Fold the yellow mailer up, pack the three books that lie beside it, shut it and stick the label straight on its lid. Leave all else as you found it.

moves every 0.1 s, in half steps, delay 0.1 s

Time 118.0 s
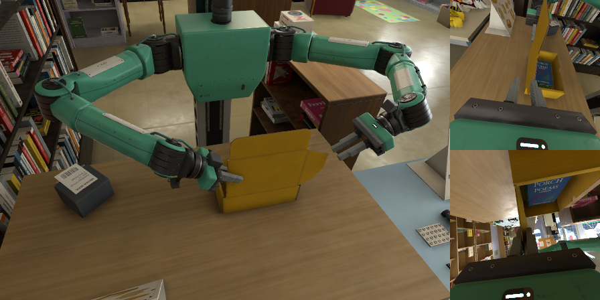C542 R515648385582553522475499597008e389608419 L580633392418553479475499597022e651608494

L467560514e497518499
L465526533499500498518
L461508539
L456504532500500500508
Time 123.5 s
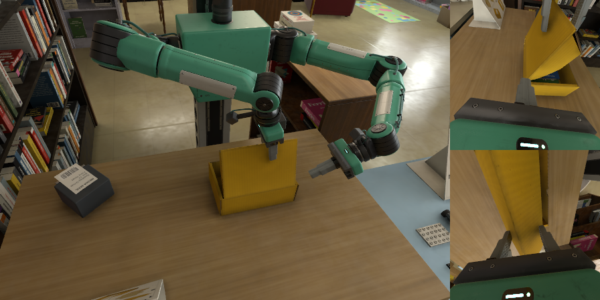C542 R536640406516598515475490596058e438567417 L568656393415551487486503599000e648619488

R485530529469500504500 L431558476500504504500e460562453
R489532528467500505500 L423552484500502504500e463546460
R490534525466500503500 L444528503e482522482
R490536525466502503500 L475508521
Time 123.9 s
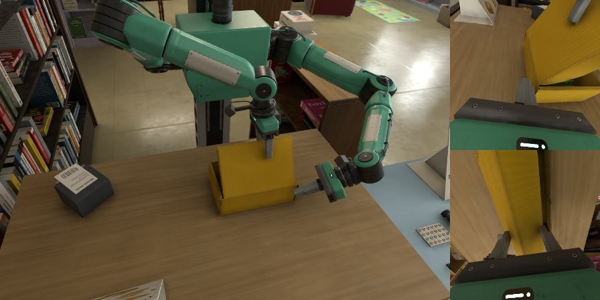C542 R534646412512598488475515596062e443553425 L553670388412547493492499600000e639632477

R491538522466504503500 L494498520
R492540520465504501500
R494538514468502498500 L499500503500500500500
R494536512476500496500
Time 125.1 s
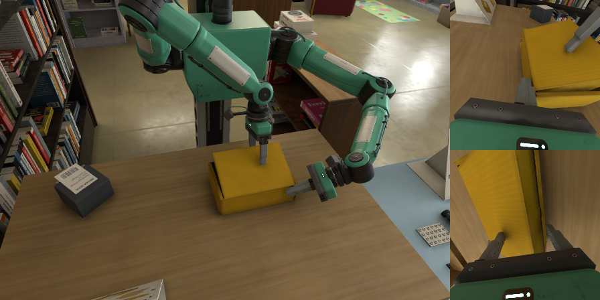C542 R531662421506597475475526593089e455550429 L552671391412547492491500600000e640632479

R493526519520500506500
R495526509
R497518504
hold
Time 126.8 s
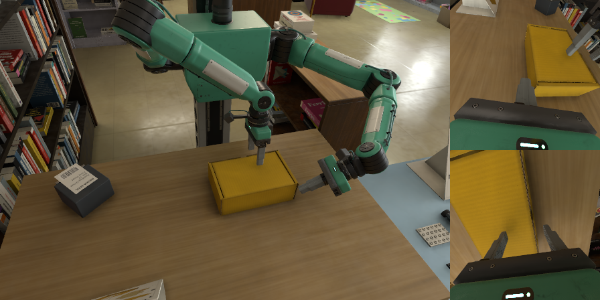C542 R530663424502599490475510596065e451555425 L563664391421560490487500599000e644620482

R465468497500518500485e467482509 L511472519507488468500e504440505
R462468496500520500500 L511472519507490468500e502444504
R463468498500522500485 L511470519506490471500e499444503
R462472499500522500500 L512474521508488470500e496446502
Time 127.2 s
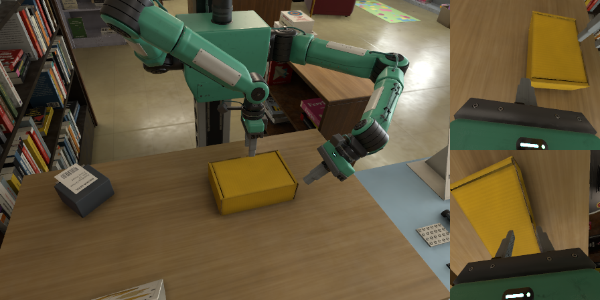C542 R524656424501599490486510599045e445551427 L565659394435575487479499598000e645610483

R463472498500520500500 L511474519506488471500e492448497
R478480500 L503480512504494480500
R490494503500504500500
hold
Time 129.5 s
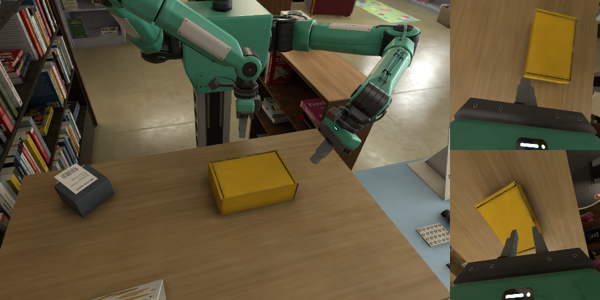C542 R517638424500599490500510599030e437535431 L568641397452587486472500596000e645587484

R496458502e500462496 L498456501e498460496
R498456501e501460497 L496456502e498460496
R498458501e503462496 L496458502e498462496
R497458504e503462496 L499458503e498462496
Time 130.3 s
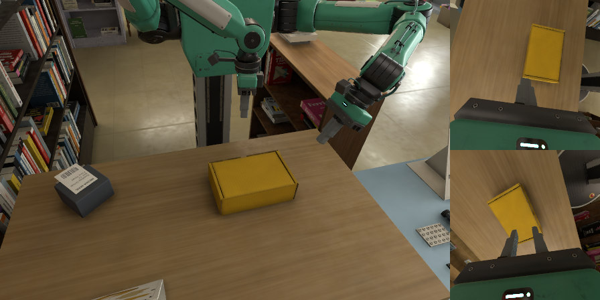C542 R517620424500599490500510599030e437517431 L568623397452587486472500596000e645569484

R498454501e501460497 L498454501e498458496
R496456502e501460497 L499454503e498458496
R497456504e501460497 L497456504e498458496
R497458504e501462497 L496456502e498460496
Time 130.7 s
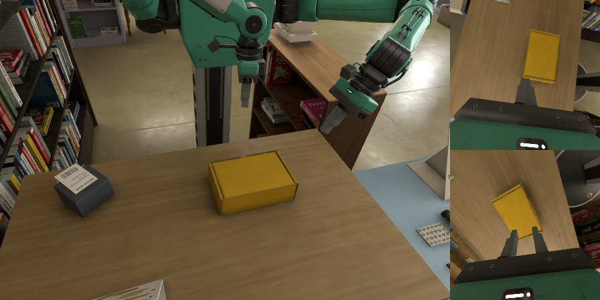C542 R517610423500599490500510599030e437507431 L568614397452587486472500596000e645559484

R498460501e501464497 L496460502e497462495
R498458501e500466496 L498458501e498464496
R498458501e500464496 L498458501e498464496
R496458502e501462497 L498458501e498462496
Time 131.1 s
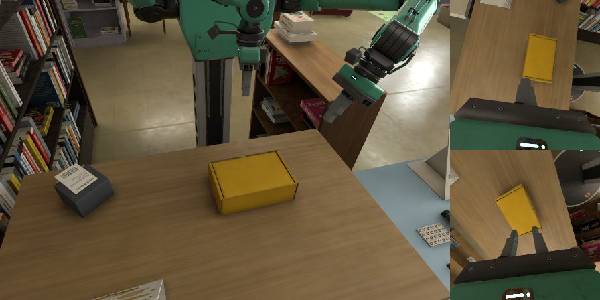C542 R517602423500599490500510599030e437499431 L568605397452587486472500596000e645551484

R496460502e501462497 L497458504e498460496
R497460504e502464495 L497458504e498460496
R497458504e502464495 L496458502e498460496
R498456501e501462497 L498458501e497462495
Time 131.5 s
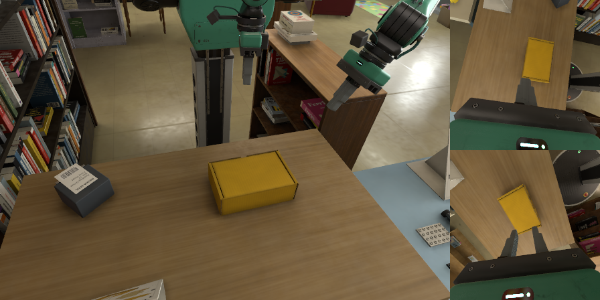C542 R517593424500599490500510599030e437490431 L568596398452587486472500596000e645542484

R498456501e501462497 L498456501e498462496
R496456502e501462497 L496454502e498460496
R496458502e500462496 L496456502e498460496
R496462502e504464494 L497462504e498462496
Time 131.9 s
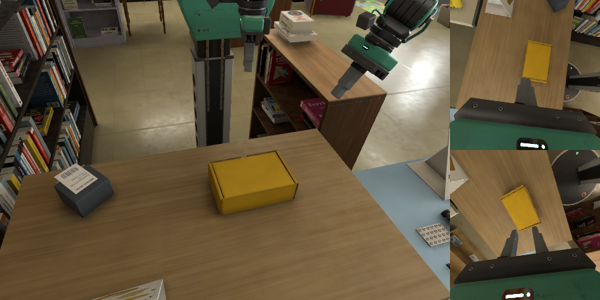C542 R517584423500599490500510599030e437481431 L568587397452587486472500596000e645533484

R496468502e507466492 L497468504e497464495
R499476503e506474495 L496474502e497472495
R499484503e503486496 L498484501e497484495
L498492501
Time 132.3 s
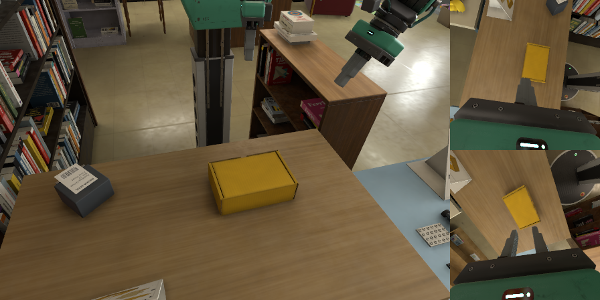C542 R517577423500599490500510599030e438473430 L568580398452587486472500596000e645525484

hold
hold
hold
R498498501501500497500
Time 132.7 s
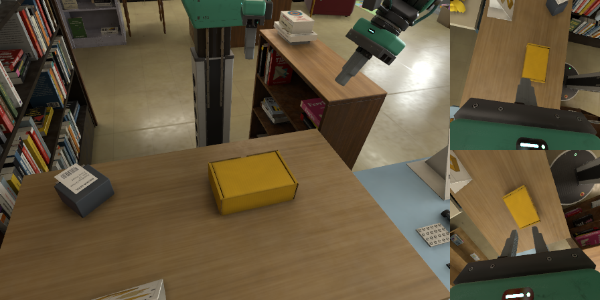C542 R517576423500599490500510599030e438472430 L568579397452587486472500596000e645524484

R503502501502502495500
R504506500505506491500
R508510498506508488500e484528477
R510514497508510485500e479538470
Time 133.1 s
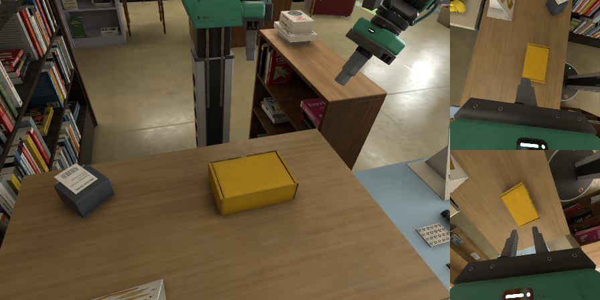C542 R519578423505600492504507600030e436475428 L568579397452587486472500596000e645524484

R513516496511512481500e474544468
R515518495512514479500e468552466
R516522492515518475500e463560465
R517524490517520472500e459566464
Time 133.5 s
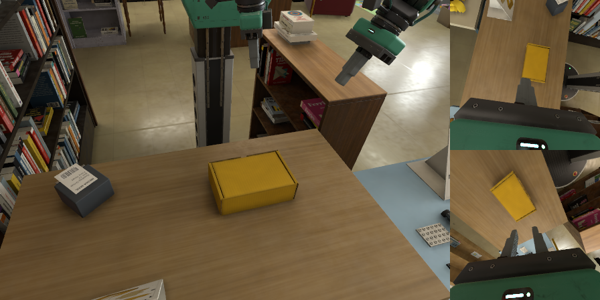C542 R522582422518598499513499599030e431482423 L568579397452587486472500596000e645524484

R515524486519524471500e452574465
R514526482521528470500e449582467
R511530477521530470500e446590471
R507532472522534467500e438596477
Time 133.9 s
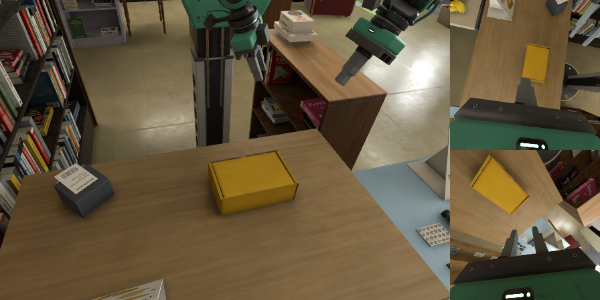C542 R526588418539592508530480593030e421497416 L568579397452587486472500596000e645524484

R499534470524538466500e433600486
R489536463526540467500e429602494
R480542459527542469500e424604503
R469546455527546469500e426604513
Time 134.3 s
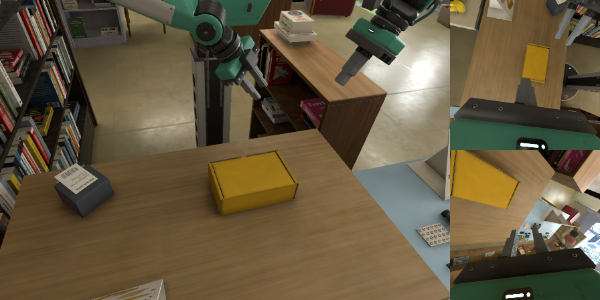C542 R525596410562578509547454576030e407517413 L568579397452587486472500596000e645524484

R457552452527548469500e419600526
R443558452526548472500e420596536 Le498504496
R430562452526550472500e422592546
R414566455525552474500e422578555
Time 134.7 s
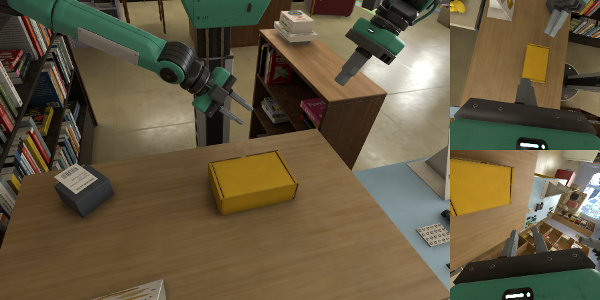C542 R515608399579562497556430545030e389538419 L567579397452587486472500596000e645524484

R400570462523550478500e420568565
R390572469521550479500e424562572
R377570475520550482500e426546578
R366570485516548483500e433532579
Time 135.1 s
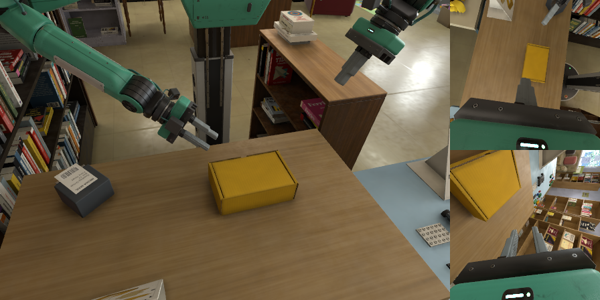C542 R489626391583549473553415506030e368555438 L567579397452587486472500596000e645524484

R360568494515546486500e435520582
R354560506514544489500e443508581
R350554516511540490500e446496581
R351544523507536492500e450484580
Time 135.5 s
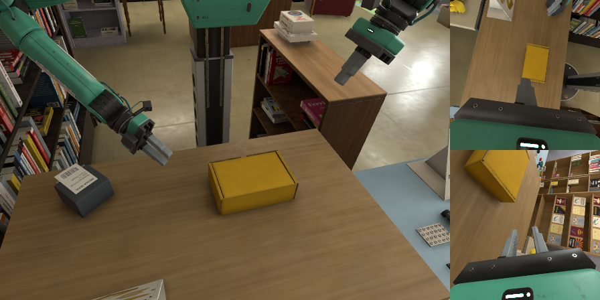C542 R457639391575546452542411481030e354556457 L567579397452587486472500596000e645524484

R352534529506534495500e458476574
R356524534505532496500
R364516541504526498500
R374506543504522498500
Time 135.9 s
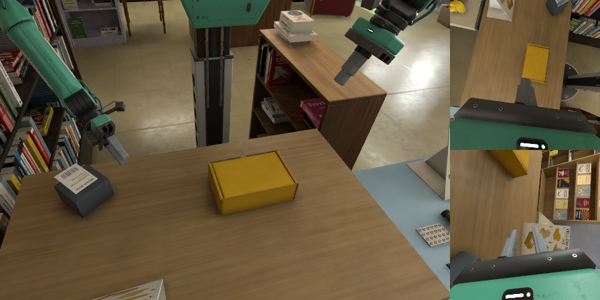C542 R426645399563545437533411469030e346548472 L567579397452587486472500596000e645524484

R383498543502520499500
R394492542502518499500 L502498504
R405486541502514499500
R414482539500510500500e494452525 Le498504496
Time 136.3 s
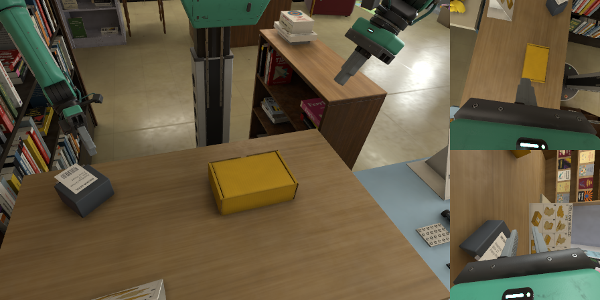C542 R404645407556546431528411464030e343541480 L567579397452587486472500596000e644524484

R426480536501508502500e499456516
R438480532501508502500e500458513 Le499500498
R449476527e500464513
R456478523500504500500e502470508
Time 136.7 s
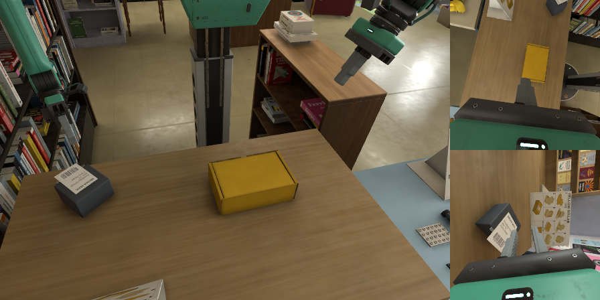C542 R389640414551547428527412462030e342530485 L567579397452587486472500596000e645525484

R467484520
R477486516500502500500
R486490511
R493494508
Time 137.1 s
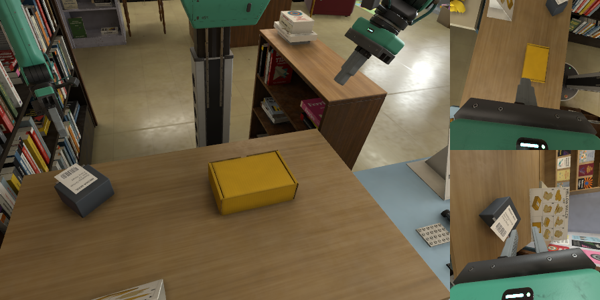C542 R382637418550547427526412461030e343524487 L567579397452587486472500596000e645524484

hold
R501498502
hold
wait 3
R505496502
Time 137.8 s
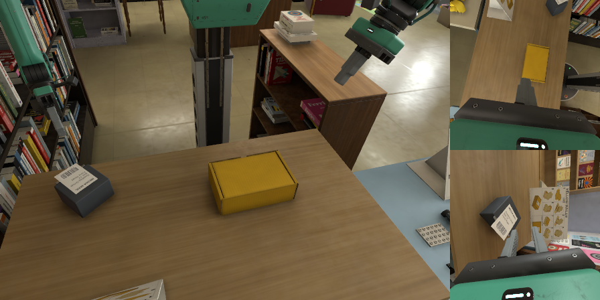C542 R381637418550547427526412461030e343524487 L567579397452587486472500596000e644524484

hold
R504498503
hold
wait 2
R491532504490500494500
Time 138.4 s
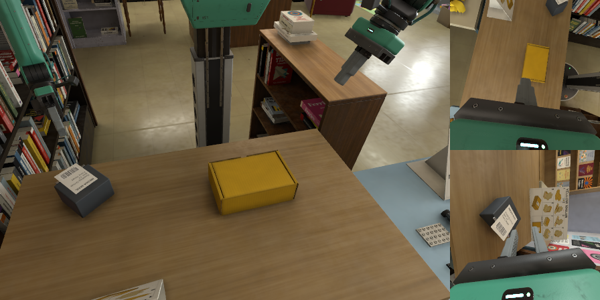C542 R382637418550547427526412461030e343524487 L567579397452587486472500596000e645524484

R479568503479500488497
R477584502475498485500
R476584501475498485500
R481582493474500484500
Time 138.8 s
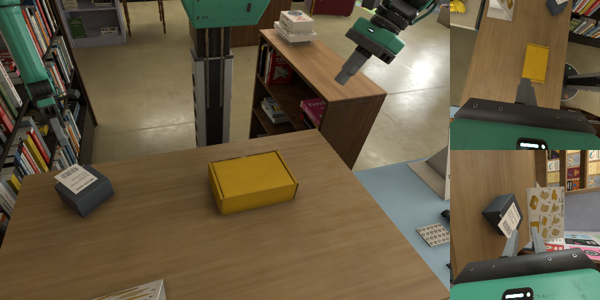C542 R378651418554531422518405474027e344547478 L567579397452587486472500596000e644524484

R490576483476502483500
R502550477483502488500
R514524473490502494497
R517508472492502497500
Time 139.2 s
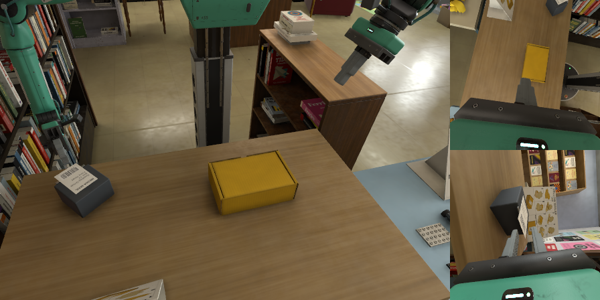C542 R376665415557514419508401488027e348565474 L567579397452587486472500596000e645524484

R520504473494500496500
R521502474494500496500
R519502475
R514502487497500499500
